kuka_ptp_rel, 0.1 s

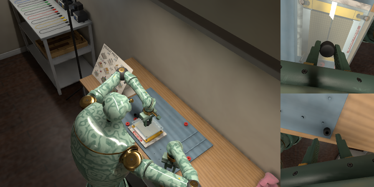R joints 121 71 -125 141 118 -99 68, 301 -295 924, -12 -7 -99, 50 -86 0, 39. L joints 109 20 -99 116 126 -98 33, 385 37 976, 0 0 -100, -100 1 0, 31. Torso joints 295. Base. Camera -317 -775 2354, 43 55 -71, 80 -59 2

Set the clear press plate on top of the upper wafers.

L: GRIP(22.5)
